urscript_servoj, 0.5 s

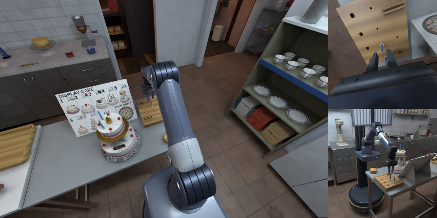R joints 3 61 52 0 66 -3, 663 -33 129, 1 0 -100, 0 100 0, 26. Torso joints 537. Base. Camera 14 125 779, 60 -24 -76, -37 -93 0
servoj([0.0555, 1.0692, 0.9108, 0.0010, 1.1544, -0.0575])
rq_move(195)
set_torso([0.537])
set_base([0.000, 0.000, 0.0000])

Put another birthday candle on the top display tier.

servoj([0.0560, 1.1542, 0.9154, 0.0008, 1.0678, -0.0579])
